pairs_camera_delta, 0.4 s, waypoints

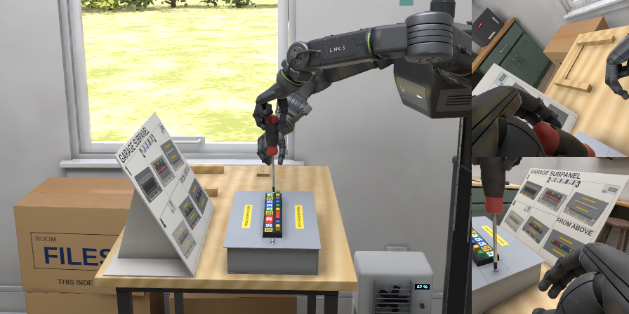R 106 10 1793, 12 93 -34, -90 -4 -44, 18, tips 13 24 104, 20 54 105, 5 55 105, -8 34 56, -18 33 50. L 90 -77 1623, 2 96 27, 85 12 -51, 26, tips 13 -20 104, 21 -59 106, 4 -58 105, -8 -36 47, -18 -35 43. Base. Camera 619, -1 -96 -27

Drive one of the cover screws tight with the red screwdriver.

R: position x=+0 y=+0 z=+0 grip=+1 thumb thumb_x=+0 thumb_y=+0 thumb_z=+0 index index_x=+0 index_y=+0 index_z=+0 ring ring_x=+0 ring_y=+0 ring_z=+0 little little_x=+0 little_y=+0 little_z=+0 | L: position x=+7 y=-1 z=-1 rotation rx=-1.0 ry=-54.0 rz=-14.6 grip=-15 thumb thumb_x=+2 thumb_y=-21 thumb_z=-6 index index_x=-1 index_y=+8 index_z=-2 middle middle_x=+1 middle_y=+11 middle_z=-4 ring ring_x=+0 ring_y=+1 ring_z=+0 little little_x=+1 little_y=+1 little_z=+1 | base forward=+0 left=+0 turn_left=+0.0
